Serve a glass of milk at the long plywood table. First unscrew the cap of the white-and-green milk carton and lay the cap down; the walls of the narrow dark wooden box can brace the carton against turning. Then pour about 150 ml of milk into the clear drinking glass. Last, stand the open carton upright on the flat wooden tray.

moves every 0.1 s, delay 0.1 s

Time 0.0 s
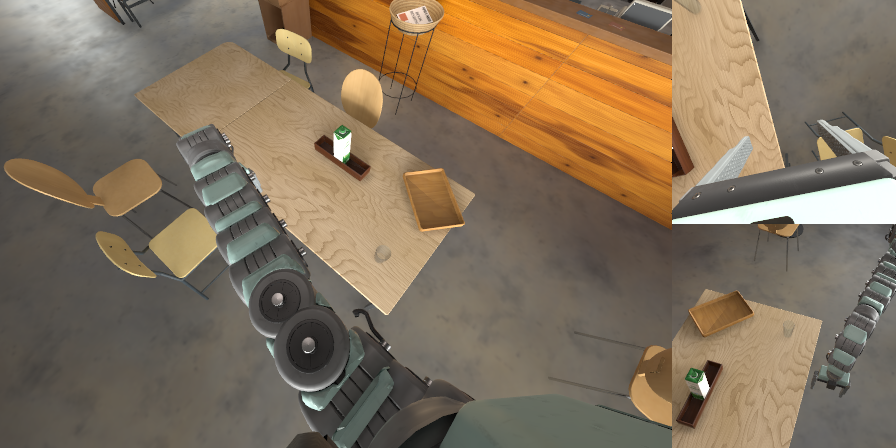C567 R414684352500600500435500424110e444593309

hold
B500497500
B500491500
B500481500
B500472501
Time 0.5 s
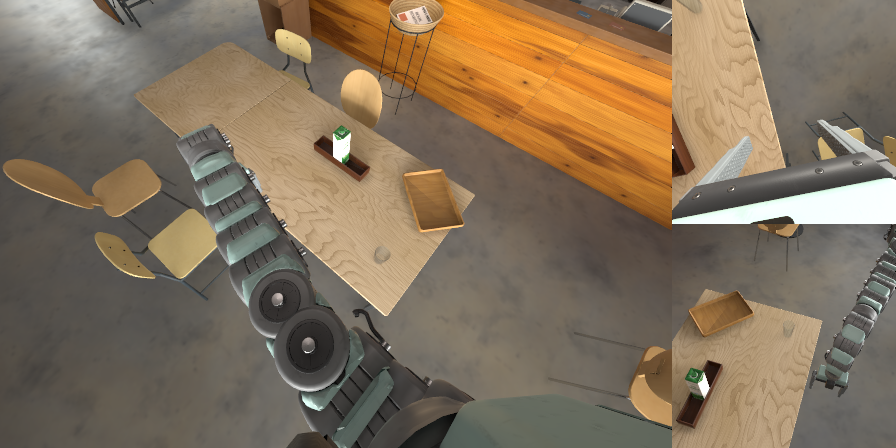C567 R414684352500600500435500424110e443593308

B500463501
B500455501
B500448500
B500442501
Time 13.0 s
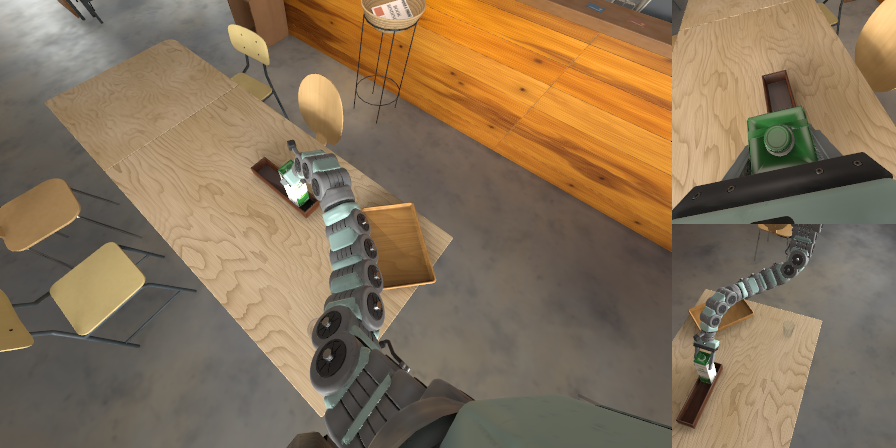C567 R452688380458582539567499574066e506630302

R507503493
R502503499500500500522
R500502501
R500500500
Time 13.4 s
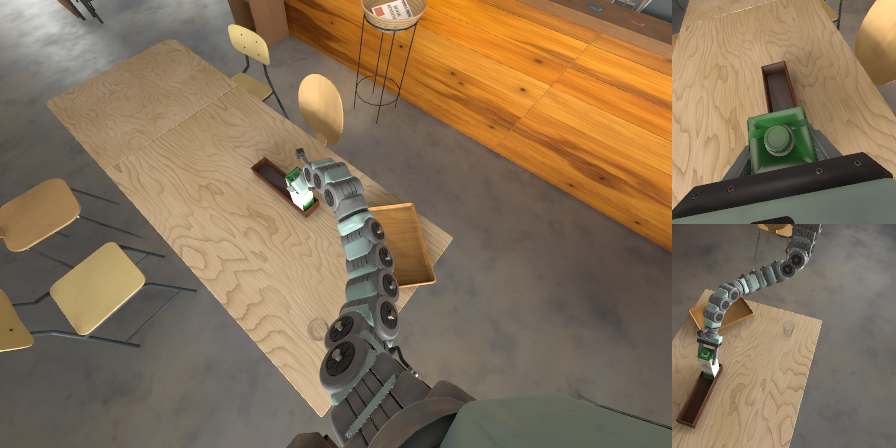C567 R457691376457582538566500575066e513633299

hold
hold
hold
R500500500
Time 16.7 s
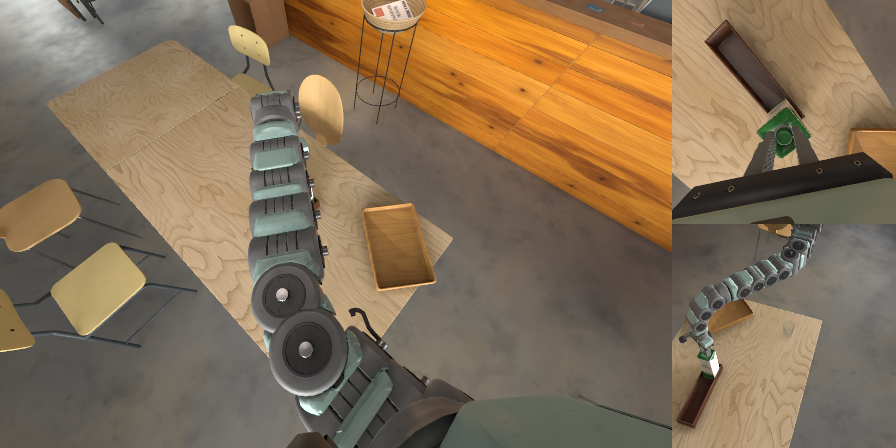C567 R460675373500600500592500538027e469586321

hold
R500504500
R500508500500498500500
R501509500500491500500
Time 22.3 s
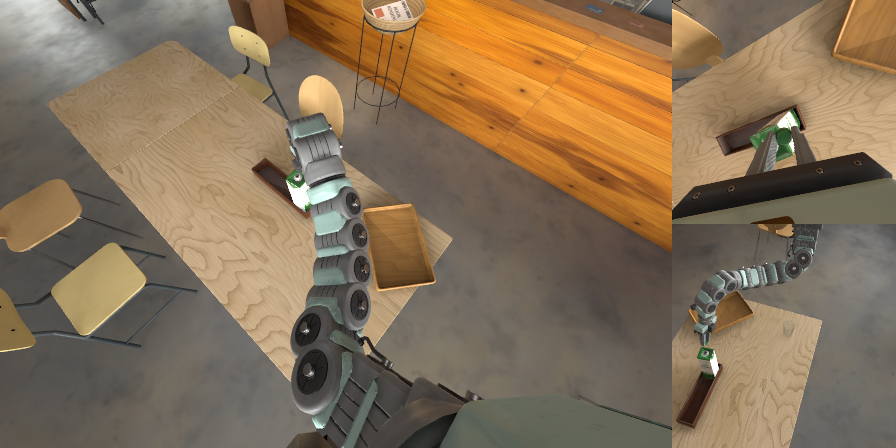C567 R472670370492598520561520423026e498607305

R507505497502514505500e526510494
R508511494504524510500e539517490
R512519490505534514500
R512527484504540519500
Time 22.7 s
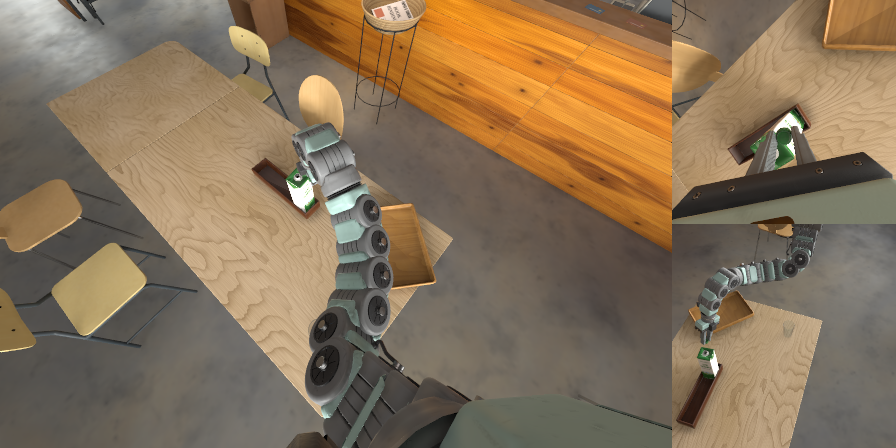C567 R475672369490596526539528412026e510611302

R509531484504543523500
R508534483502545525500e537547470
R507536481500547527500e528549467
R504533482498547527500
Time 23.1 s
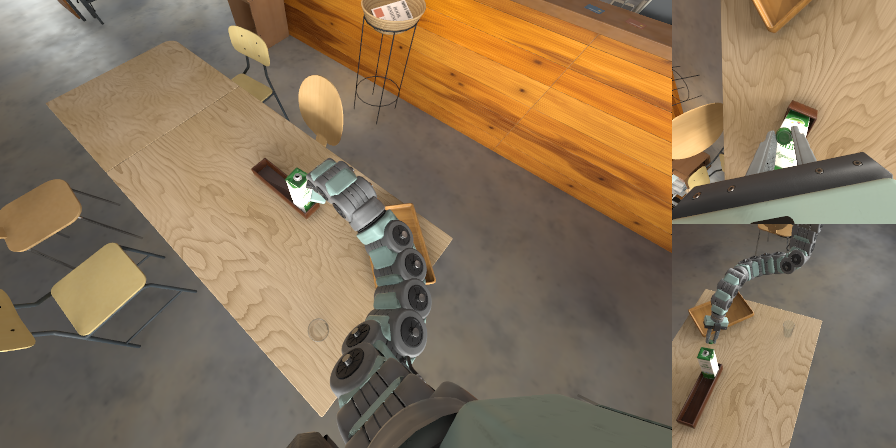C567 R479686362484590540472535410026e528625291

R505537479491547524500
R503536479486547521500
R501537477480547517500
R500537474477548512500
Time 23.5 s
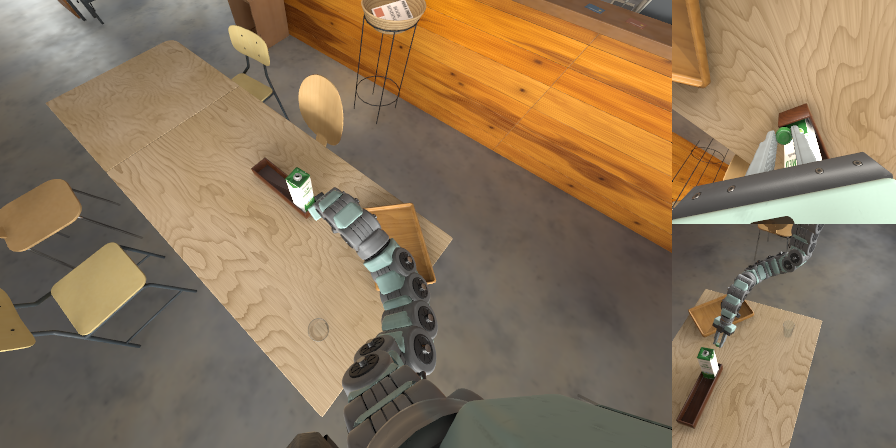C567 R481700353482589542414506450026e531640281

R499536473476549508500
R498536473477549505500
R497534474479548502500
R498532477482544500500
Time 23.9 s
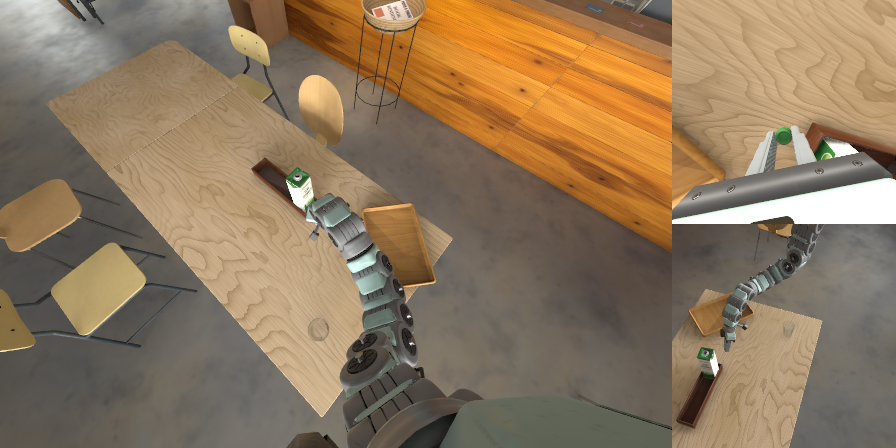C567 R481716342491597521403487520026e518649282

R499530480486536498500
R500525487491525497500
R499519493495514498500
R501515497498507499500
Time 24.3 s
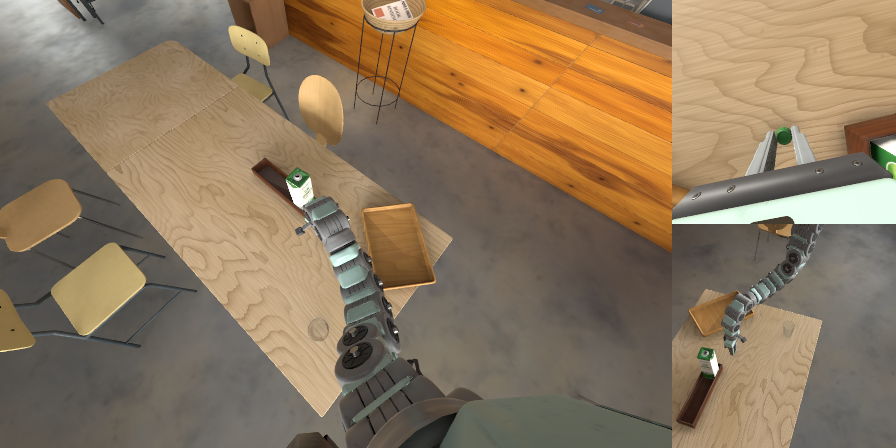C567 R480729334499600502427498569026e507652285

R501510499
R500505500500500500519
R500502499
hold
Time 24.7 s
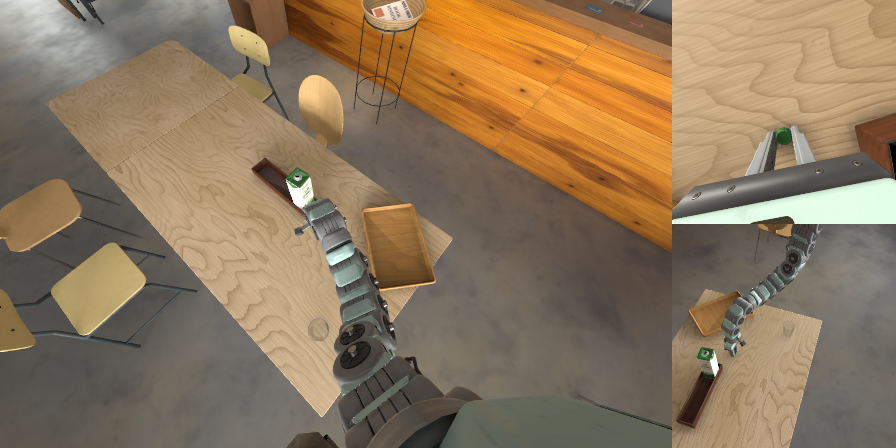C567 R480733333500600500432500573026e505654285

hold
hold
hold
hold
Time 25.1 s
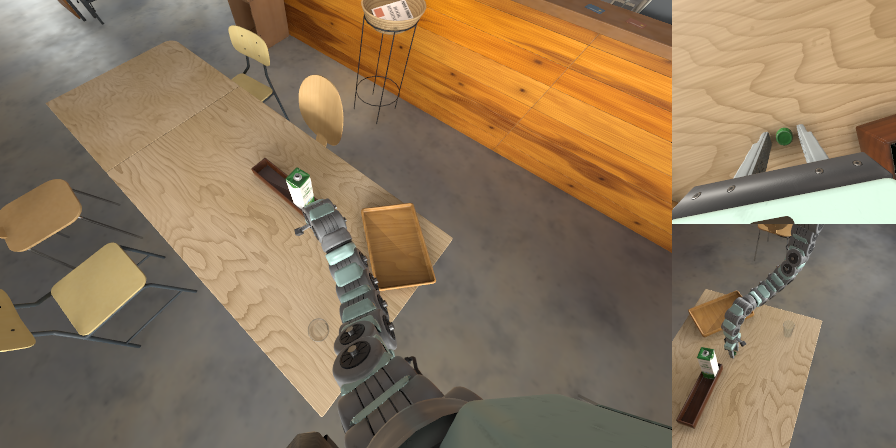C567 R480733333500600500431500573045e505654285

hold
R500495500500500501500
R499489501500501502500
R499482505501504507500e515495502
R497477508501507512540e523494503
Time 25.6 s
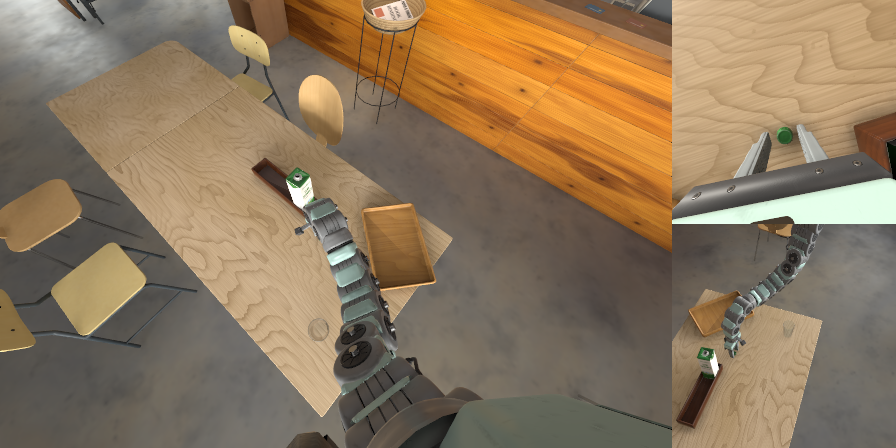C567 R480731333499600500432499573045e506653285

R497475511500512518540
R495475514499515523540
R495475517499517526540
R494475518499519527540
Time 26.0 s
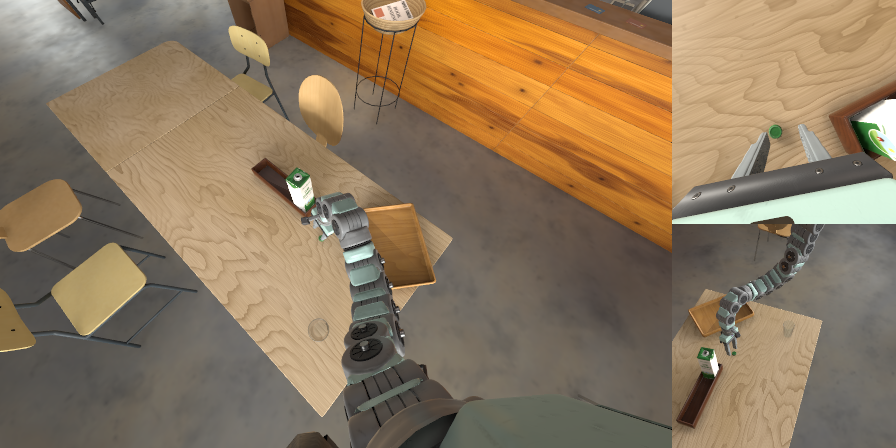C567 R478721337475597502446485583054e518652285

R494474518499521527540
R495474518499521527538
R497474518499522527500
R497474519498523527500
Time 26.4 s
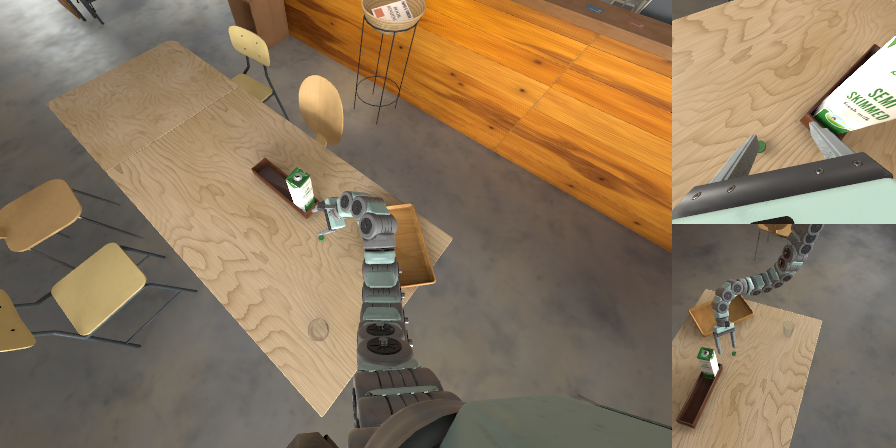C567 R476711344443582512480472594090e528655282

R497474519498524527500
R498474520498525527500
R500475519498525527500
R500475518498524526500
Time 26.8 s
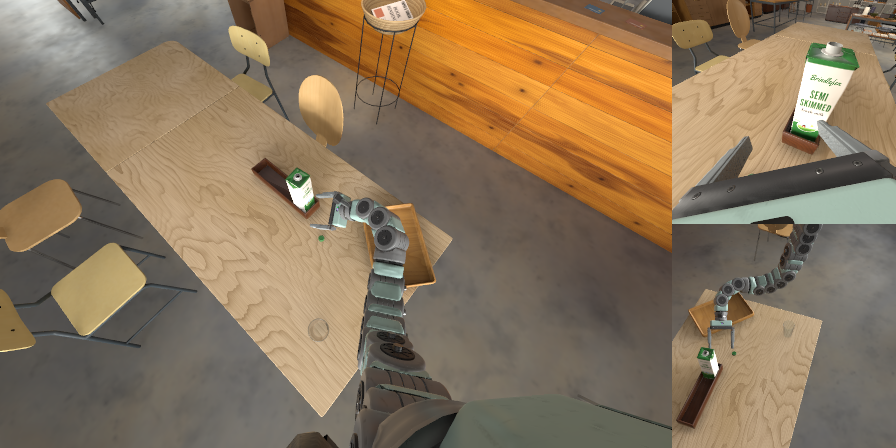C567 R475700352424557532523477595110e531662273

R501477517498522524500
R501481515498519521500
R501487510499514515500
R501490507500509510500
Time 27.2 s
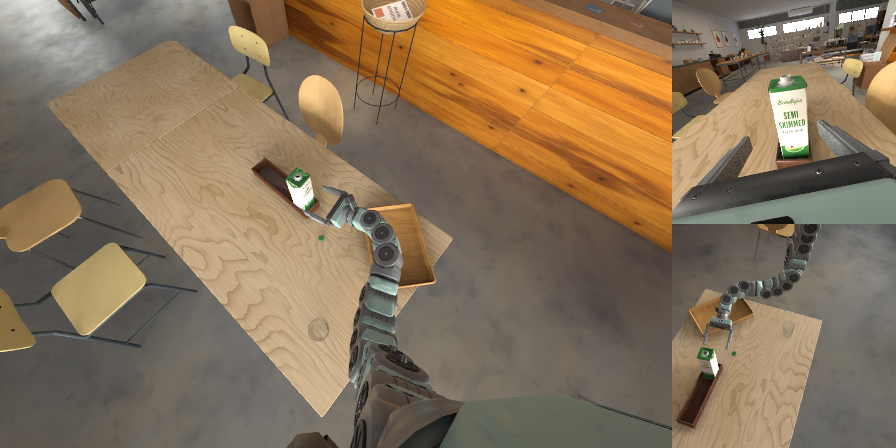C567 R475691359422533554555494583110e525668264

R501495504500505505500
hold
hold
hold
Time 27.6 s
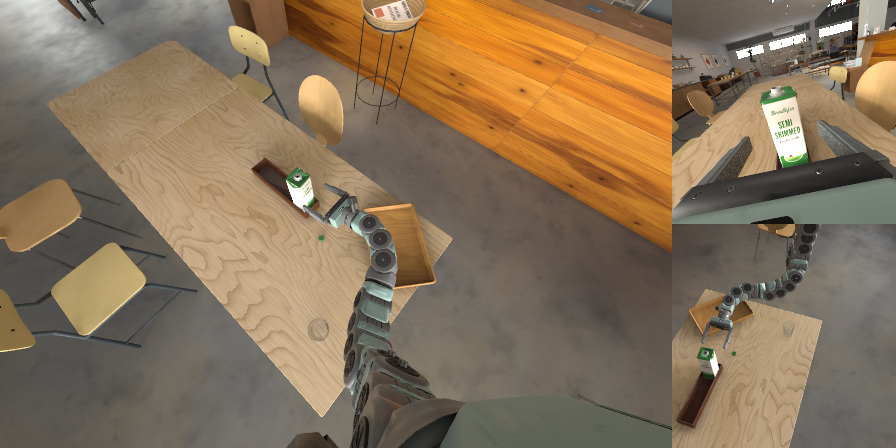C567 R475689361425526561563500578110e522669261

R500500500
hold
R497501502
R492503506
R485505513
R477508521
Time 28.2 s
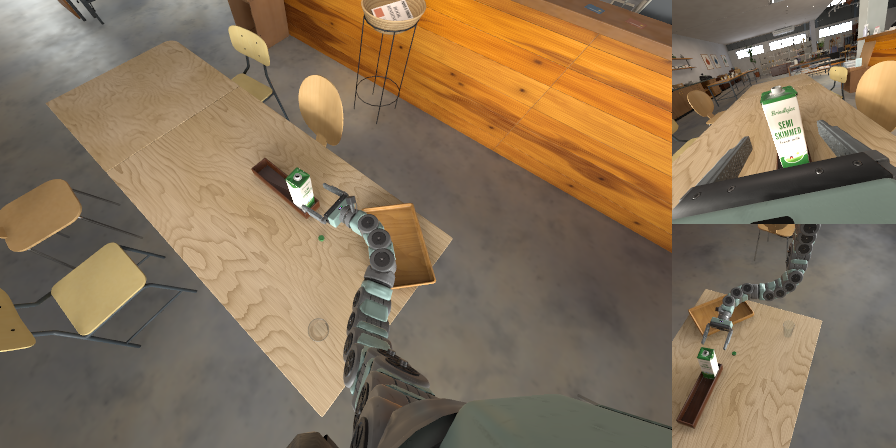C567 R474689362425526561563500578110e521669262

R472509525
R471509525
R474510522
R477508519
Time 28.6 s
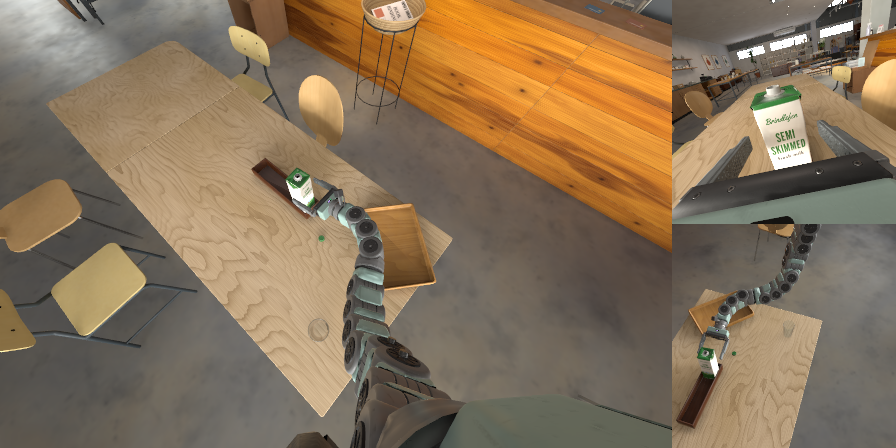C567 R463693371424525560562500578110e517667272

R484506514
R490505509
R494502506
hold
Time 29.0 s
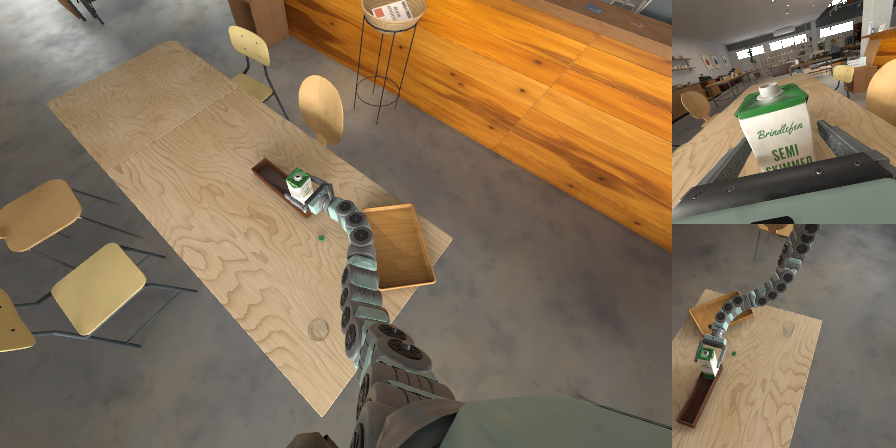C567 R455696377424525560563500578110e514665279

hold
hold
R500500500500500500460
R500500500500500500460
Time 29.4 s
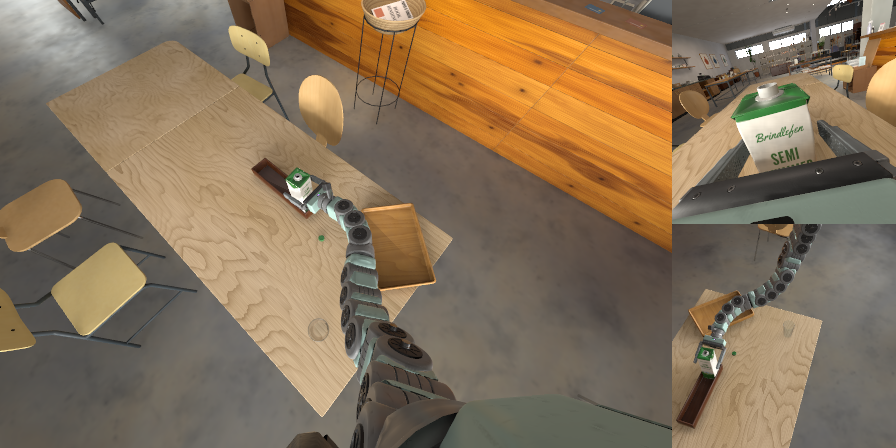C567 R455696378425526561563500578110e513665279

R500500500500500500460
R500500500500500500460
R500500500500500500460
hold
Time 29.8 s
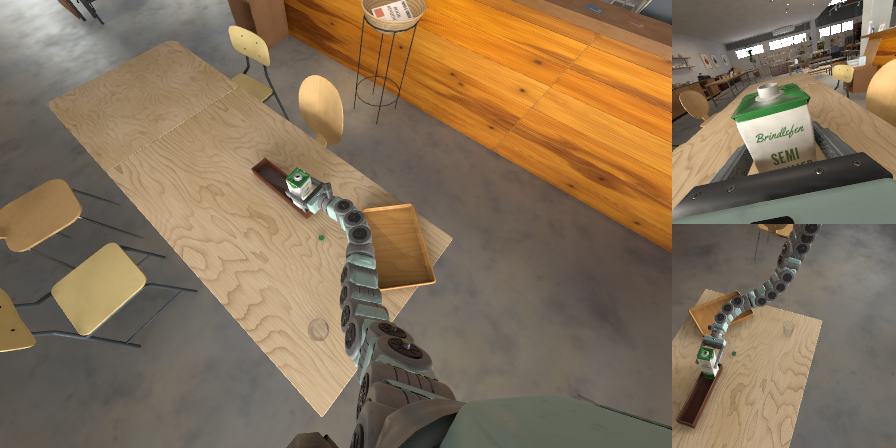C567 R455696378425526561563500578083e513665279

hold
hold
hold
hold
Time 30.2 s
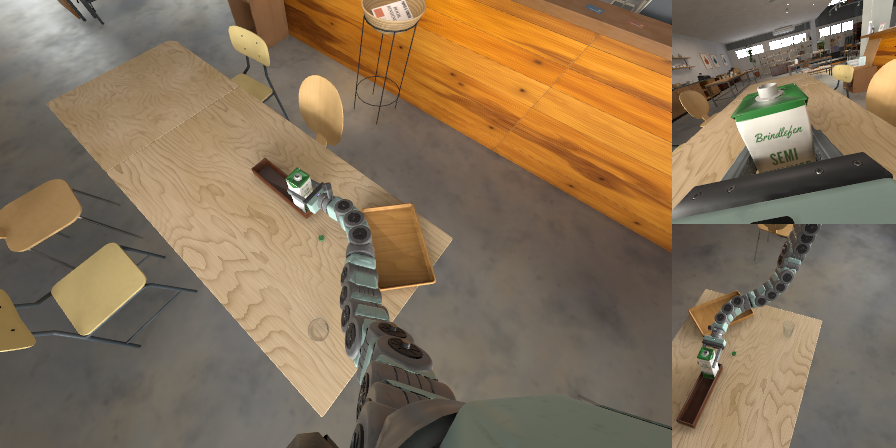C567 R455696378425526561563500578068e513665279

hold
hold
R500495500
R500489500
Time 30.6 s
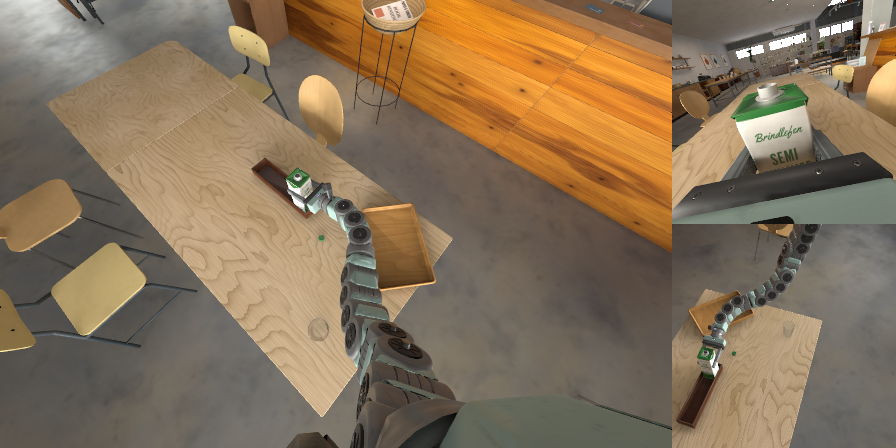C567 R455696378425526561563500578067e513665279

R500477502
R498466502
R499458500
R501457496502500501500
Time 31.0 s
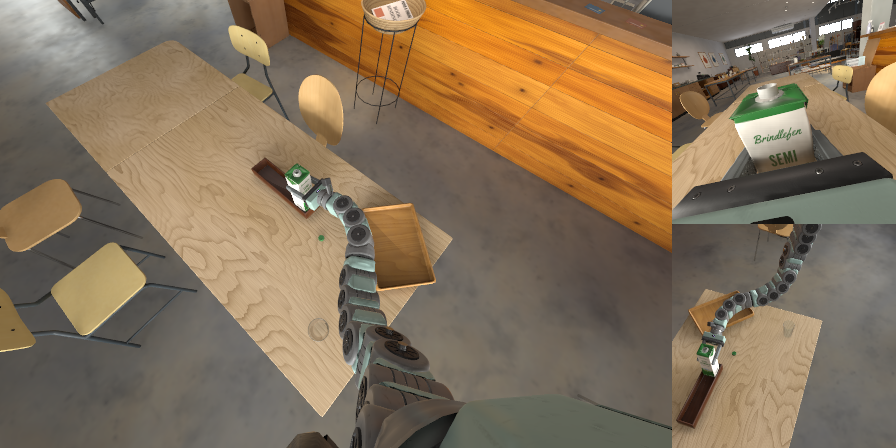C567 R455687377425527560563500578066e512663278

R504465488504500500500e501499487
R506477477504499499500
R509490465505499499500
R512497459506499499500
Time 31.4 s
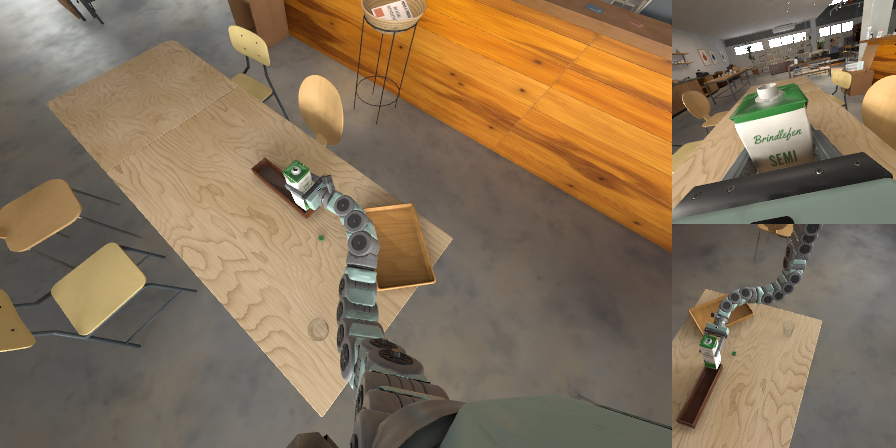C567 R458675370426528561563496578067e512662271

R513504453506499498500
R514504452507498497500
R514503452507498497500
R515505452507499497500
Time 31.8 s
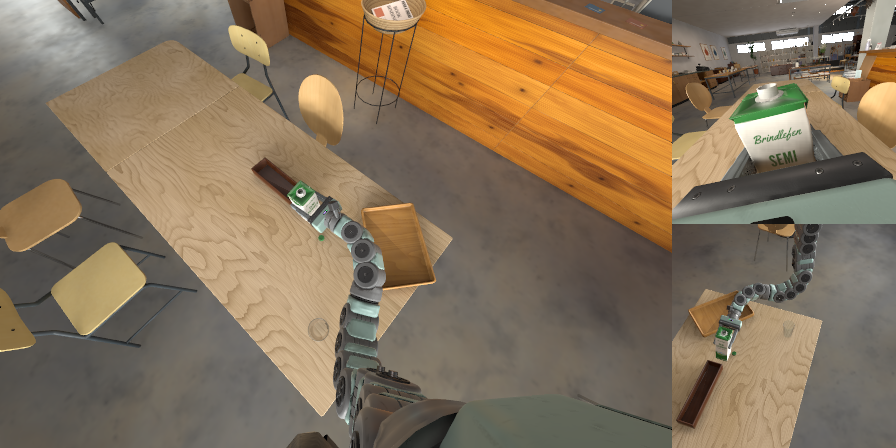C567 R464678349427526563562487577067e512667251

R514506452507499497500e506507449
R514506452506499497500e507505450
R515505452506499497500e505502451
R514505451506498497500
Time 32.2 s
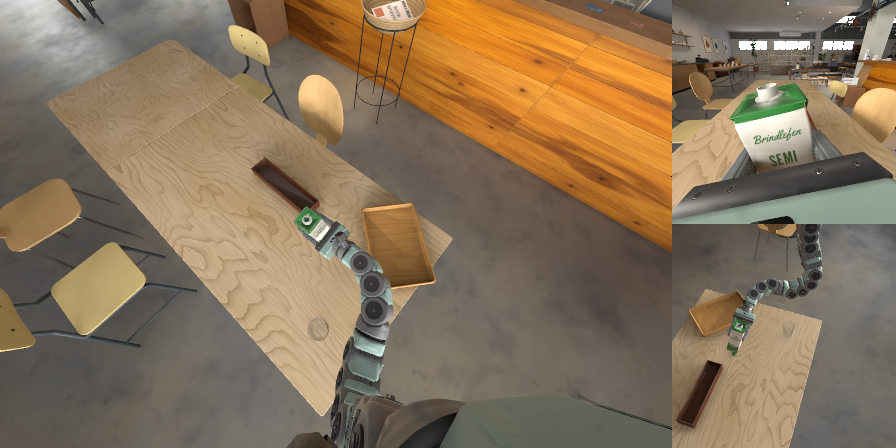C567 R471681329429526565561477576067e515669229

R514505451507499496500
R515504452507499496500
R514506451506499497500
R515505453506499496500
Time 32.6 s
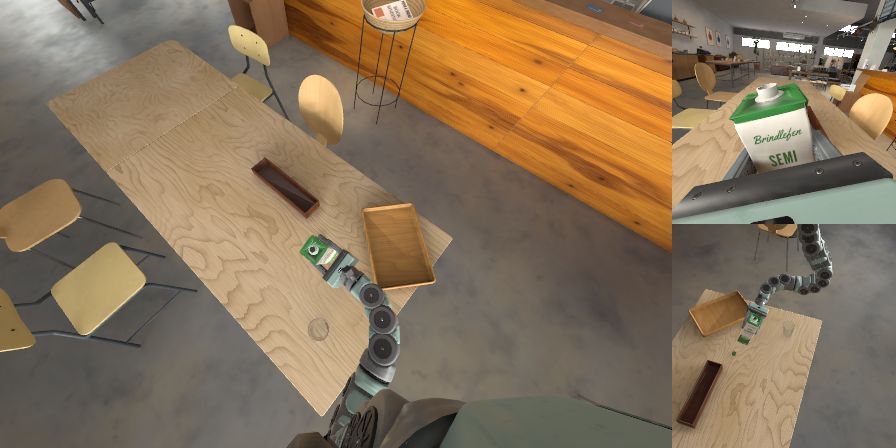C567 R478684307430525567559468574067e514668208

R514506452506498496500e500488458
R514505453506498496500e503484460
R515505453506499496500e502479462
R514504453507499496500e501475464
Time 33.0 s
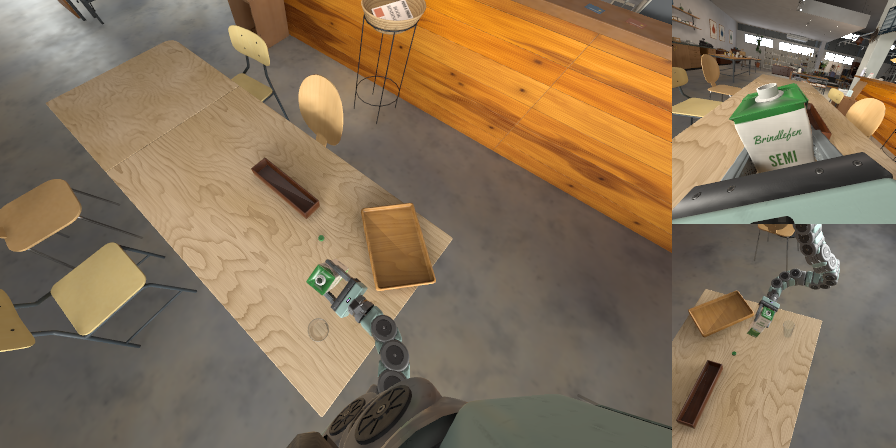C567 R485687287431524568556459572067e513663189

R512504457508499495500e507475468
R511506463509499494500e507479473
R506507473511499492500e499490483
R502508483513499490500e495498489
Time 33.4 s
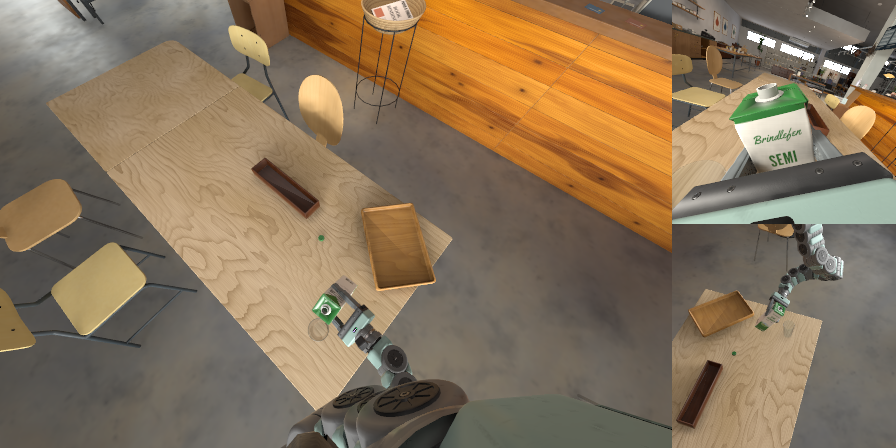C567 R490690269432522570553447567067e514653175

R499509490514499489500e496504492
R499511494514499488500e494508496
R499513498514500488500e490514501
R499515501514500488500
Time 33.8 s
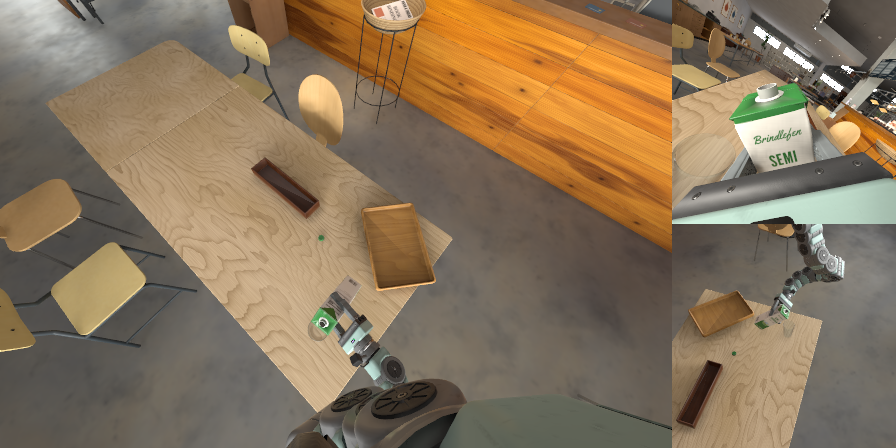C567 R490695265435517574542428555067e512654172

R500514502513500489500
R501512502511500490500
R501510501508500492500
R502506502506500494500
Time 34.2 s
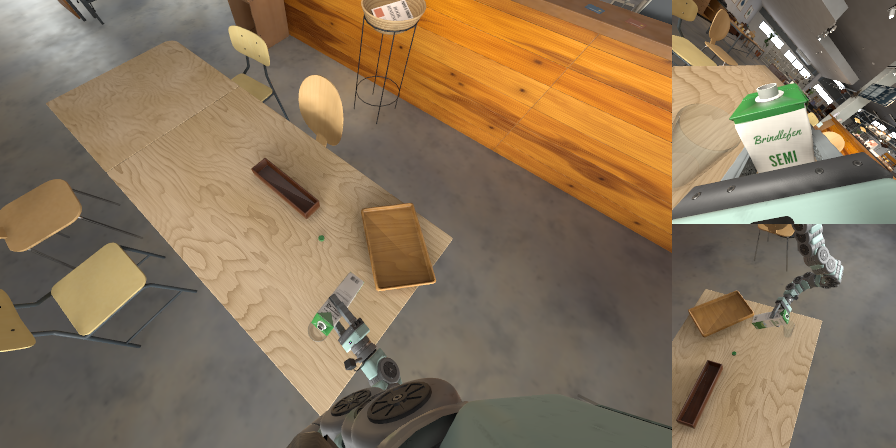C567 R490701266437513577532414541067e507661174

R501502502
hold
hold
hold
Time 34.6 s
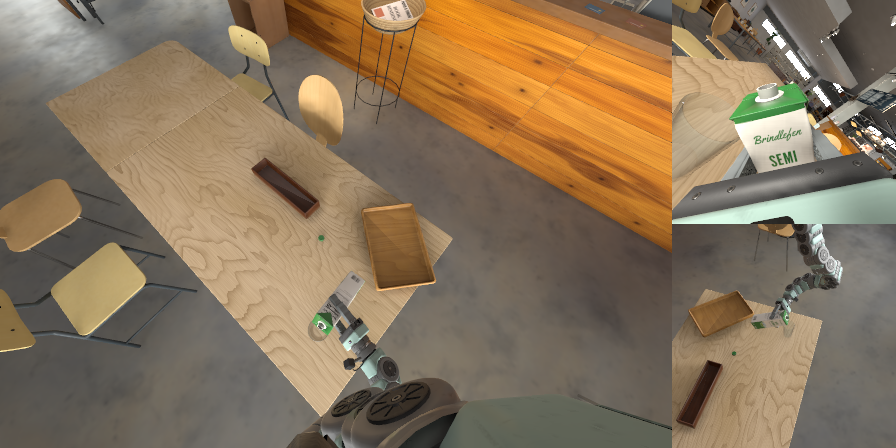C567 R490703266437512577529412538067e507663175

hold
hold
hold
hold
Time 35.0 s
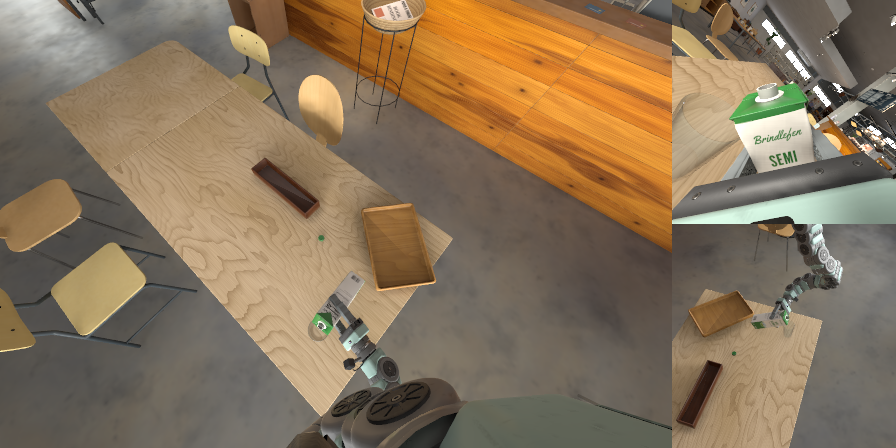C567 R490703266437512577529412538067e507663175

hold
hold
hold
hold
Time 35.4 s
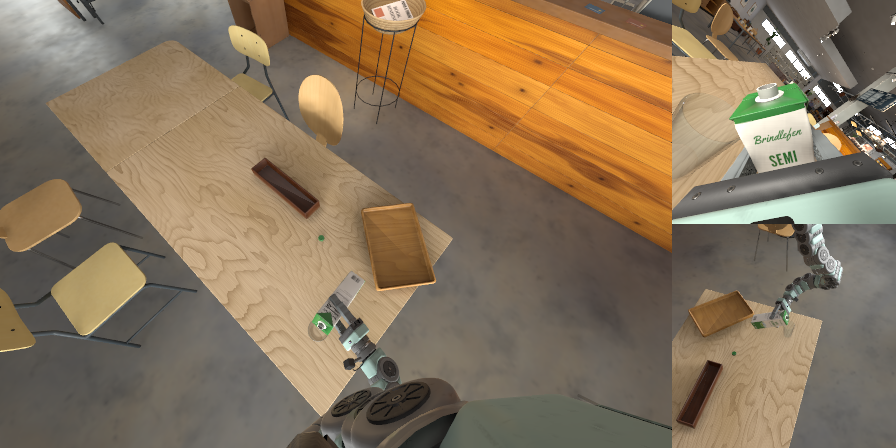C567 R490703266437512577530412538067e507663175

R500499501502500499500
R501501503503500497500
R501503506505500496500
R501501505506500496500
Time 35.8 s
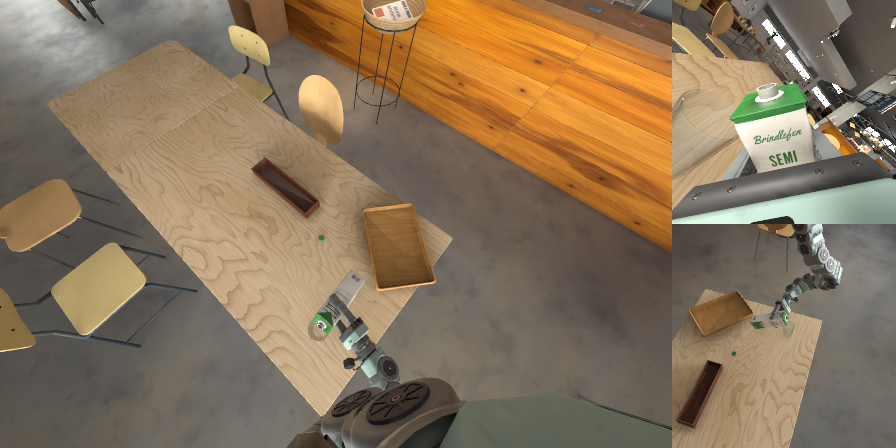C567 R490703267438512577528411536067e507663175

R501498503505500496500
R500496501505500495500
R500496501506500495500
R500496501506500495500
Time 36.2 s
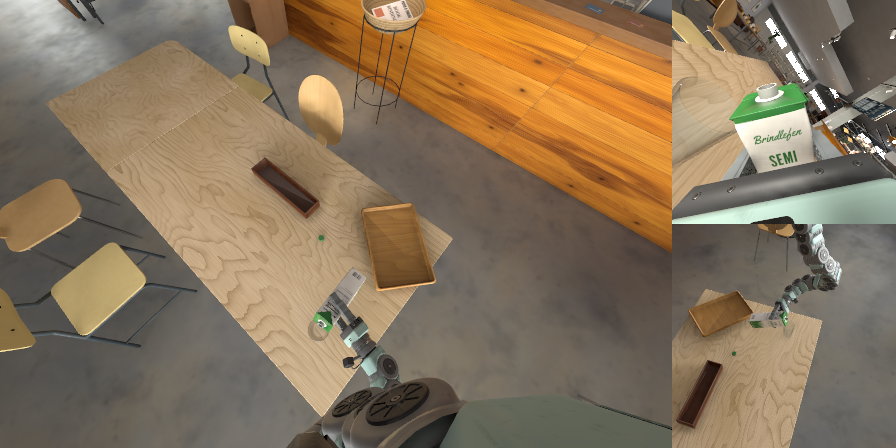C567 R491703268438510578523407530067e506665177

R501496501506500495500
R500496501506499496500
R500496501506499496500
R500495501506500495500
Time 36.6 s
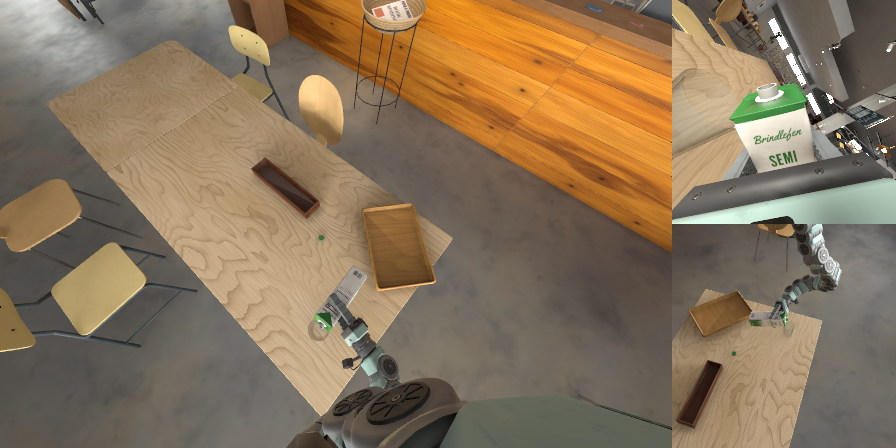C567 R491702268438507578518404523067e506666177

R500496501506500495500
R500497501504500497500e502500498
hold
hold
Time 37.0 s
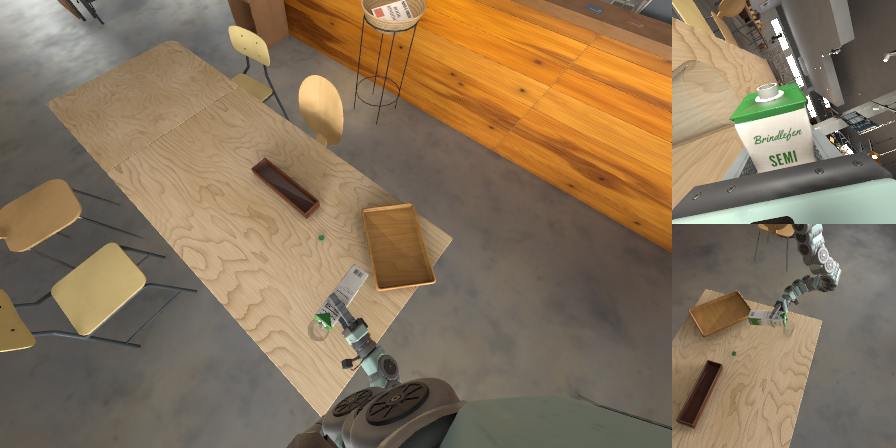C567 R491701269439506579514403518067e506666177

hold
hold
hold
hold
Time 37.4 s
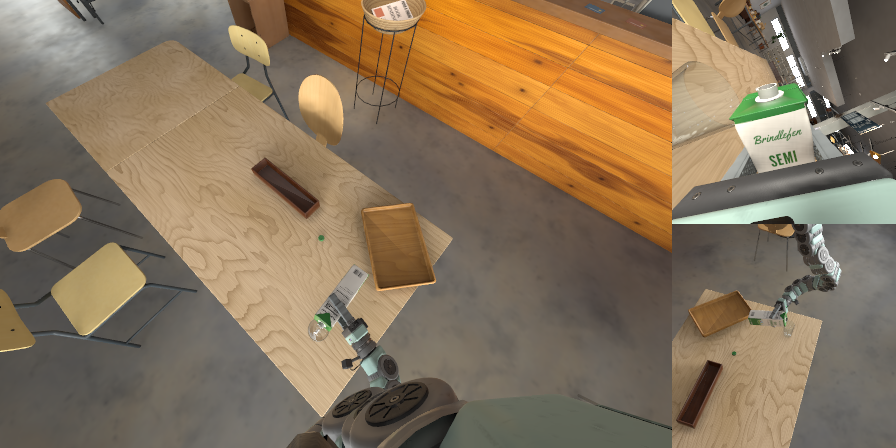C567 R491701269439506579514403518067e506666177

hold
hold
hold
hold
